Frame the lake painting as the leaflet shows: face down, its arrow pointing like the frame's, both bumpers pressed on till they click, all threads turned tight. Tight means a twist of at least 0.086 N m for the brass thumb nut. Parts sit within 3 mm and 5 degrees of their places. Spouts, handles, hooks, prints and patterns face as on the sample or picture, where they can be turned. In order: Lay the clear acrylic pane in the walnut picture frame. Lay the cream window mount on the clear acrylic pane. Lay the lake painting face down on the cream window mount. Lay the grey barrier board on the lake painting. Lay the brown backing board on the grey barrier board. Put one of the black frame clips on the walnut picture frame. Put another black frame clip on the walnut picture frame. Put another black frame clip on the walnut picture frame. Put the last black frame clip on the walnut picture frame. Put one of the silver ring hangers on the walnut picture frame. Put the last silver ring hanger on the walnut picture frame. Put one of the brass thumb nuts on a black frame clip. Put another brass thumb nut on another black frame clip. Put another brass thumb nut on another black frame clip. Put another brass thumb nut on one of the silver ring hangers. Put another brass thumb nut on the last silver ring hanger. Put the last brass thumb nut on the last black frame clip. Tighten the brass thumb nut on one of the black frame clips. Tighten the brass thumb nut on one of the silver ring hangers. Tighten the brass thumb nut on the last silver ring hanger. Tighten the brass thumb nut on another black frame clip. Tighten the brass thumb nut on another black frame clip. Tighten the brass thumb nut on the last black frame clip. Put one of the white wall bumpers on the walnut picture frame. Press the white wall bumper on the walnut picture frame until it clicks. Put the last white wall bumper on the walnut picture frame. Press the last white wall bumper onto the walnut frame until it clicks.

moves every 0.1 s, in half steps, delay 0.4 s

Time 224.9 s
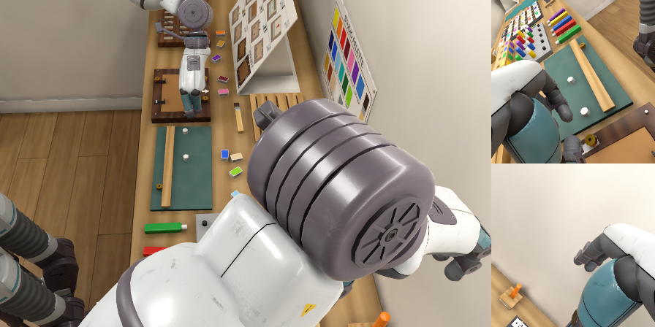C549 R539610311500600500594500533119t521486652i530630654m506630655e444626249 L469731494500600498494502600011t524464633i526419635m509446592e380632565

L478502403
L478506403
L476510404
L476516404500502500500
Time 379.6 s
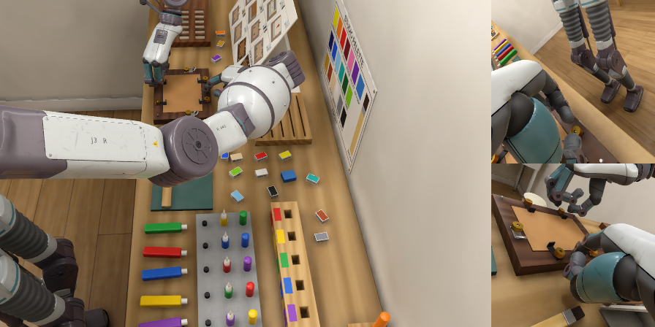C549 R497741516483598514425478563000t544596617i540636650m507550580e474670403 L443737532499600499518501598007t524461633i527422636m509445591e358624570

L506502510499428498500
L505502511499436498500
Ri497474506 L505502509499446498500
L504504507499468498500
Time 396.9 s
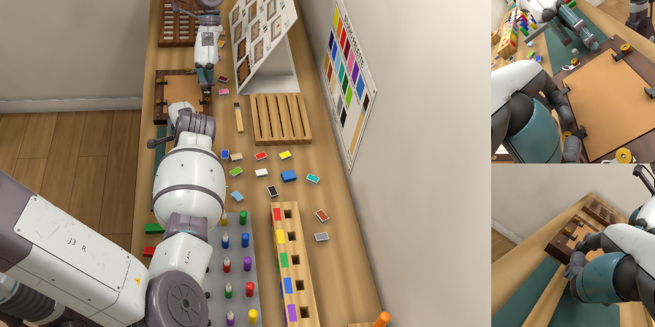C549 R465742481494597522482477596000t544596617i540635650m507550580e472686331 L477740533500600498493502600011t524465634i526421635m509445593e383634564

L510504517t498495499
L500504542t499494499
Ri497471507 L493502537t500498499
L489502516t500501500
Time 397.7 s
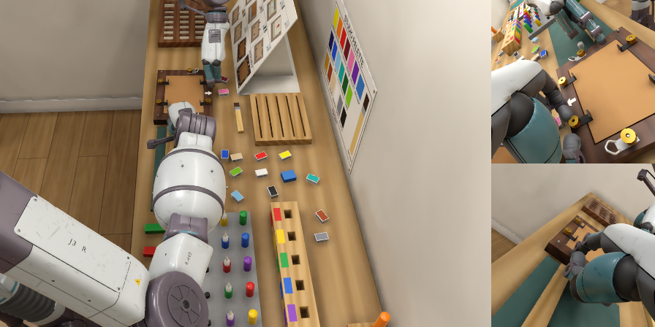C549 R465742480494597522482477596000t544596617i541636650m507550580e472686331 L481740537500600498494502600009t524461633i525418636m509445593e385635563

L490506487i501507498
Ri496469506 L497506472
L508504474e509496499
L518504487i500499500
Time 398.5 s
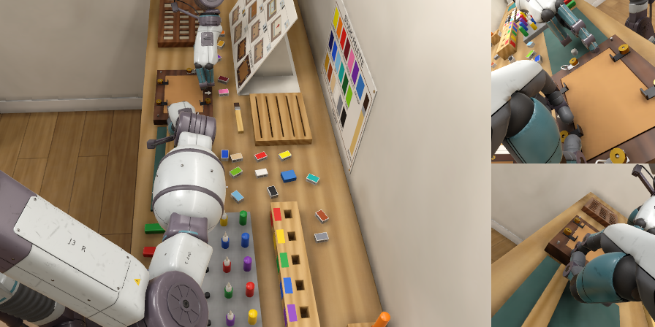C549 R465742480494597522482477596000t544596617i540635650m507550580e472686331 L477740532500600498493502600008t525463633i526423634m509445593e383634564

L510504517t498497499
L499504540t499496499
L491502536
L490502518t501500500
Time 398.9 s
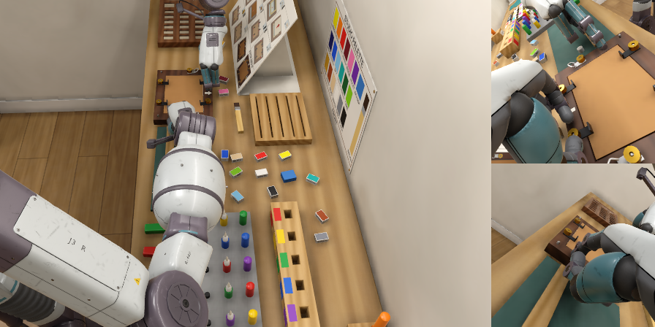C549 R465742480494597522482477596000t544596617i540635650m507550580e472685331 L481740532500600498493502600012t525465634i526421635m509445593e387634563

L486504508i500503499
Ri496472507 L484506505i500505498
L483506506
L483506503i501507497
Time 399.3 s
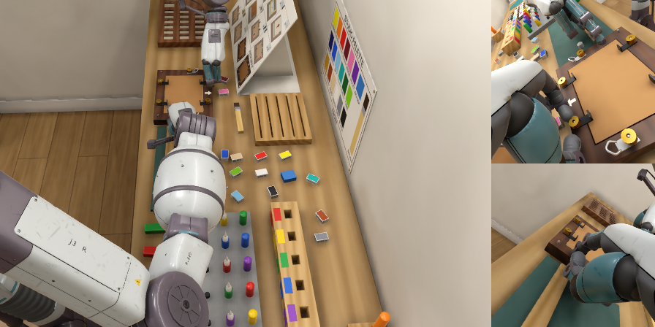C549 R465742480494597522482477596000t544596617i540636650m507550580e472686331 L481740537500600498494502600010t524462633i526418637m509445593e386634563

L489506486
L498506471i501507497
Ri497470507 L509504473i500502500
L516502488i500499501
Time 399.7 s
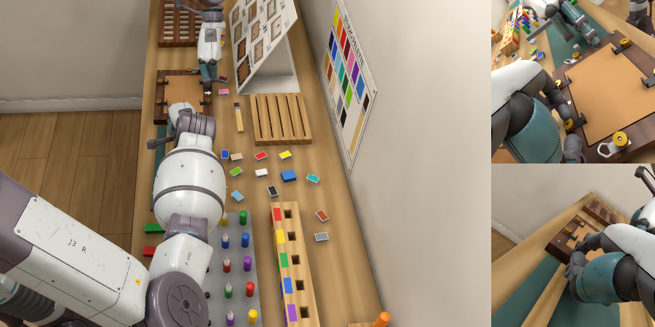C549 R465742480494597522482477596000t544596617i540637649m507550580e472686331 L477740537500600498493502600011t524462633i525417636m509445593e383634564

Ri497471506 L520502497i500497501
L524504497t498499500
L525504494t498498499
L520504495t498498499
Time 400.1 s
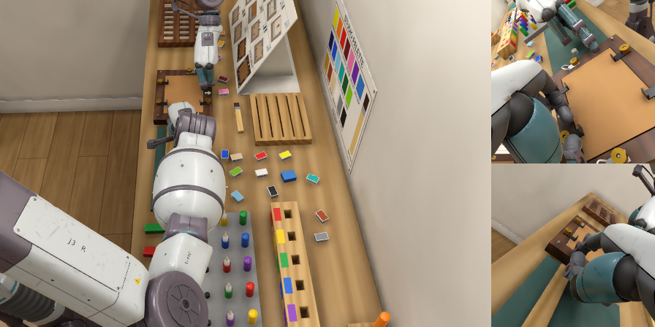C549 R465742480494597522482477596000t544596617i540636650m507550580e472685331 L477740532500600498493502600008t525463633i526423634m509445593e383634564

L510504517t498497499
Ri497473506 L499504540t499496498
L493502537t500498499
L488502519t501500500
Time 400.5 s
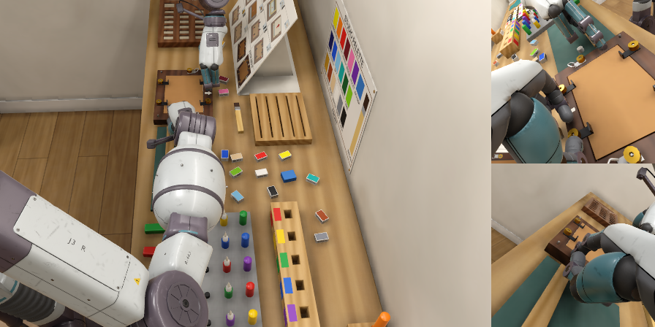C549 R465742480494597522482477596000t544596617i540635650m507550580e472685331 L481740532500600498493502600012t525465634i527421635m509445593e386635563

L485504507i500503500
L484506505
L483508506i500505499
L484510505i501506499
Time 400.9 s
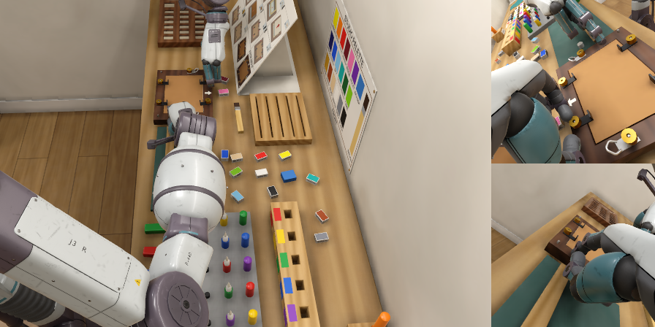C549 R465742480494597522482477596000t544596617i540636649m507550580e472686331 L481740537500600498494502600010t523462632i526418636m509445593e385635563

L497510495i501507498
L509508488i501508498
L511506491i501506498
L508504498
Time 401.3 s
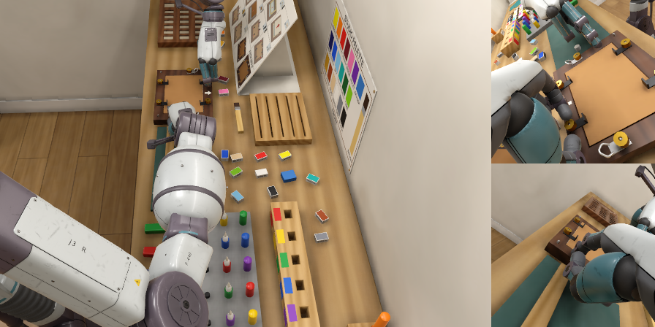C549 R465742480494597522482477596000t544596617i540636649m507550580e472686331 L478739537500600498493502600011t524463633i525417636m509445593e383634564

hold
Li500501500
L500504500i499500500
L498504489500502500500i500499500
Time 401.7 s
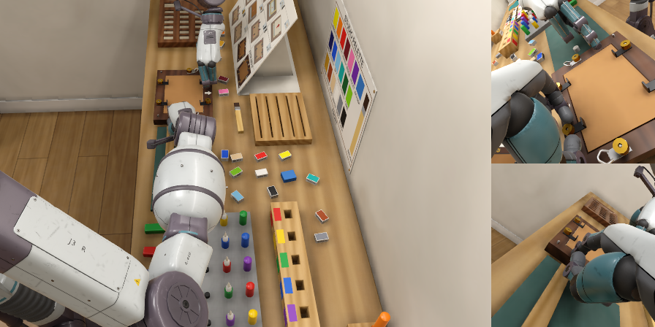C549 R465742480494597522482477596000t544596617i540636649m507550580e472686331 L478740535500600498494502600008t524463633i527424634m509445593e383635563

L495504480500506500500
Ri496472506 L503502482i500497501
L514502492
L520504495
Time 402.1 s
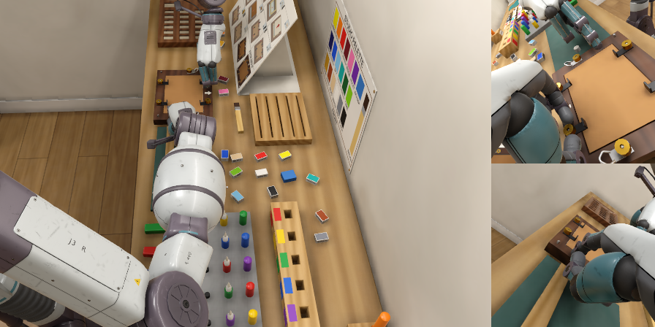C549 R465742480494597522482477596000t544596617i540636650m507550580e472686331 L478740534500600498494502600008t524463633i527424634m509445593e383634564

L524504493t499497499e524500493
Ri497473506 L524504490t498497499e525498494
L522504494
L510506517t498495498
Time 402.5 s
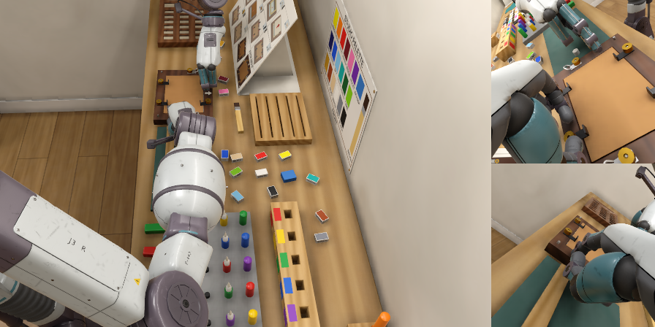C549 R465742480494597522482477596000t544596617i540635650m507550580e472685331 L479740532500600498496502600011t526465634i527421635m509445593e385635563

L501504539
Ri497473507 L494502536t500498499
L490504518t501501501
L488504507i500502499
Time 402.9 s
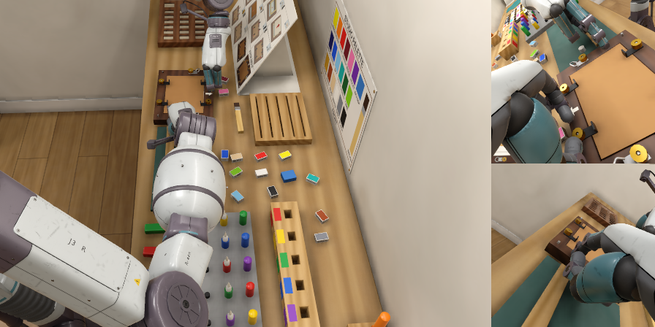C549 R465742480494597523482477596000t544596617i540636649m507550580e472686331 L482740532500600498496502600010t524463633i527421635m509445593e388635562

L484504505i500503499
L483504506i500504499
L484506505
L492506486i501506498
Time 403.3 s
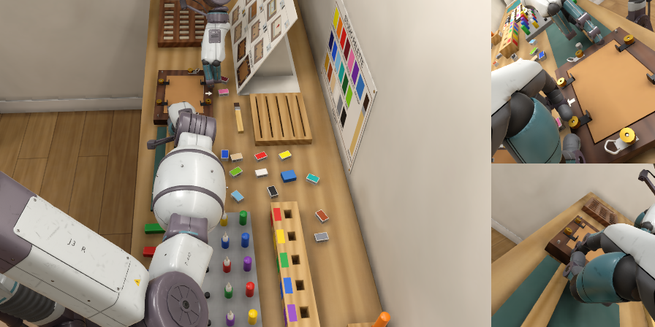C549 R465742480494597522482477596000t544596617i540637649m507550580e472685331 L481740536500600498496502600010t524462633i526418636m509445593e387634563

L497506469
L508504474i500502499
L516504488i500499501
L521502496i500498501
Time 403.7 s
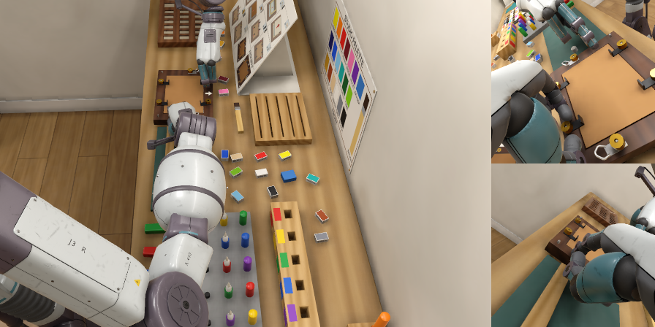C549 R465742480494597522482477596000t544596617i540636650m507550580e472685331 L477740535500600498496502600009t524463634i526421636m509445593e384634564

L526504496t498499499
Ri497473506 L525504492t498497499
L520504495t498496498
L510504517
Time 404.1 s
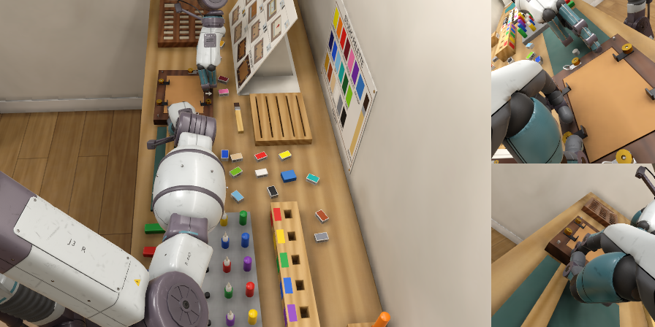C549 R465742480494597522482477596000t544596617i540636650m507550580e472685331 L479740531500600499496501600011t526465634i526422635m509445593e385634563

L499504540t499495498
L493502537t500498500
L490504518t500500501
L487506506t501501501i500502499
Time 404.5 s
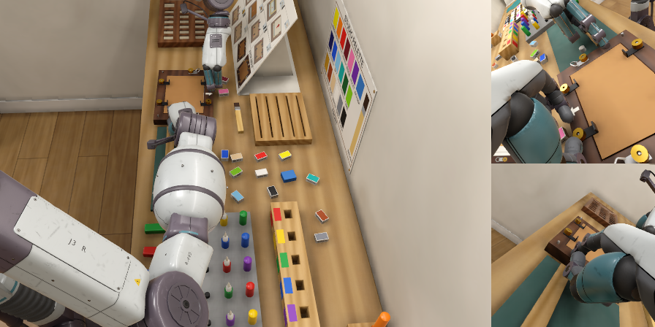C549 R465742480494597523482477596000t544596617i540636650m507550580e472686331 L482740532500600498496502600010t524463633i526421635m509445593e388635562

L484506505
L483506506i500504499
Ri496473506 L484506505
L489506486i501506498
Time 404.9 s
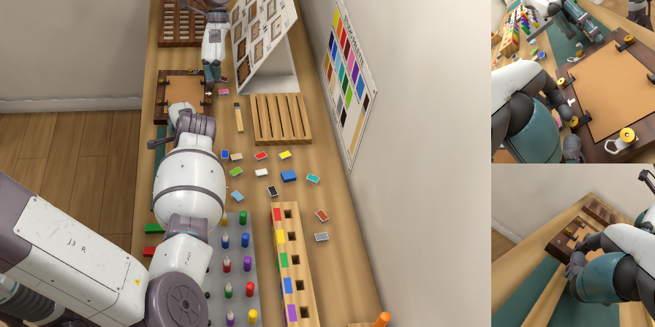C549 R465742480494597522482477596000t544596617i540636650m507550580e472685331 L481740536501600498496502600010t524462633i526418636m509445593e386635563

L496506470
L508504474
Ri497474505 L516502488i500499501
L521504496i500498501
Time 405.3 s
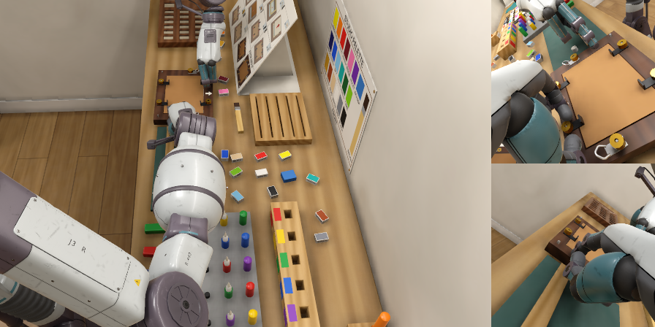C549 R465742480494597522482477596000t544596617i540636650m507550580e472686331 L477740535500600498496502600009t524463634i526420636m509445593e383634564

Ri498474506 L526504496t498499499
Ri498473506 L524504493
L520504495t497497499
Ri497473506 L510504517t498496499
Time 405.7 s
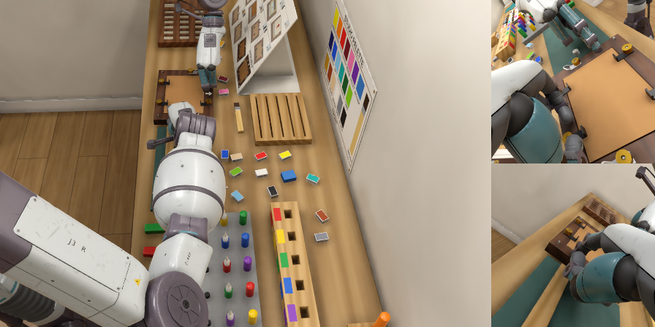C549 R465742480494597522482477596000t544596617i539636649m507550580e472685331 L479740531500600499496501600010t526464634i526422635m509445593e385635563

L501504539
L491504536
L487504517t501500500
L485504507t501501500
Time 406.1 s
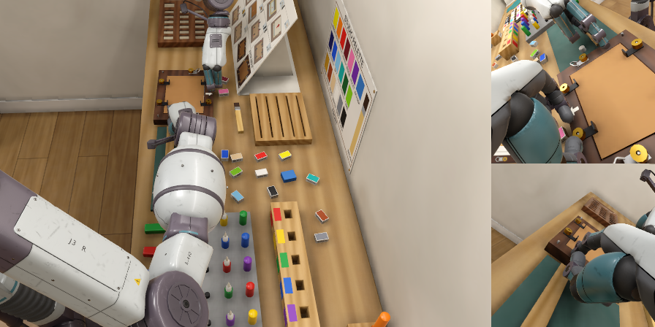C549 R465742480494597522482477596000t544596617i540636649m507550580e472686331 L483740532500600498496502600010t523463633i526421635m509445593e388635562

Ri496472507 L483506503
L482506504i500503498
Ri496472507 L484508505i500504498
Ri496472507 L495508496
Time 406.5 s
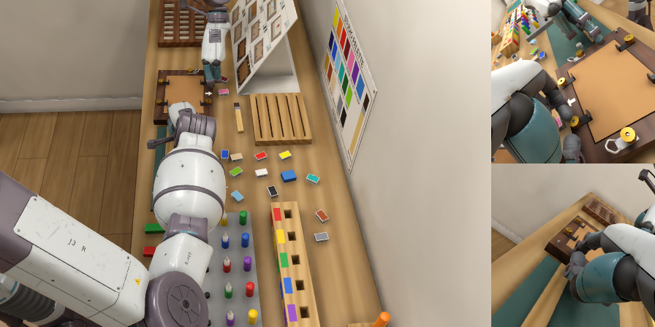C549 R465742480494597522482477596000t544596617i541636649m507550580e472686331 L481739536501600498496502600010t524462633i526418636m509445593e386635563

L509508488i501506498e512496497
Ri497472507 L512506488
Li500501500
Li500498501
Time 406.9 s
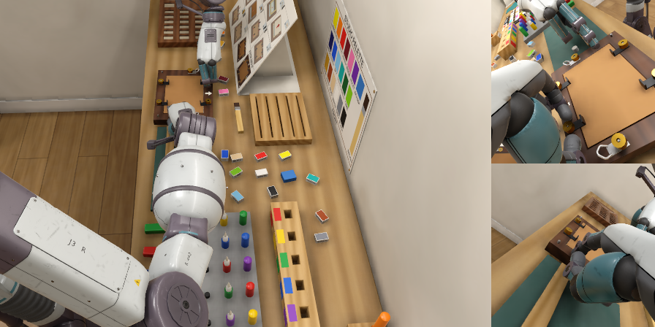C549 R465742480494597522482477596000t544596617i540636649m507550580e472686331 L478739536501600498496502600010t524463633i526419635m509445593e384635563

hold
hold
hold
L506504501498478501500t500499500
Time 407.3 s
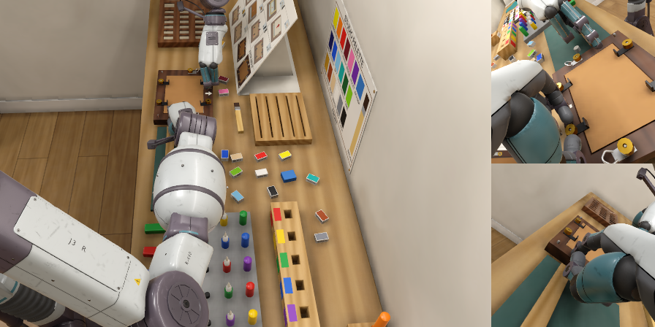C549 R465742480494597522482477596000t544596617i540636649m507550580e472685331 L479740534500600498496502600008t524463633i526423634m509445593e386634563

L506504501498454501500t500496499i500504499m500500499
L502504503500436500500t500499500i500501500m500500501
L500504504500428500500t500497499i500503499m500500499
L500504504499436498500t501492497i501506497m500500496
L499504503498452497500t500499501i500501501m499500500
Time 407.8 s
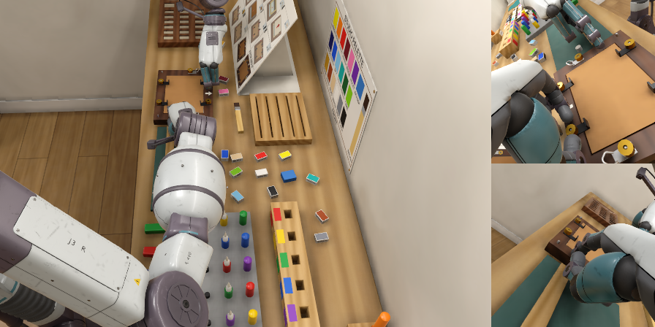C549 R465742480494597522482477596000t544596617i540636650m507550580e472685331 L480740534500600498485502599009t524462633i526421635m509445593e382633564

L501504502499472498500t500498501i500503501m500500502
Lt501500500i500501501m500500502
L503504501t500499499m500500499
L503504501499504498500t500497499i500503499m500500497
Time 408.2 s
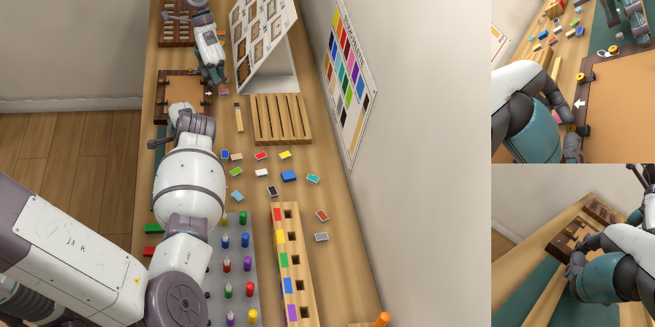C549 R465742480494597522482477596000t544596617i540636650m507550580e472685331 L480740534500600499442501581001t524457632i527426633m509445590e370630567

L503504501500522500500m500500497
L503506501500542500500m500500497
L506506501498550501500
L504506500499552503500
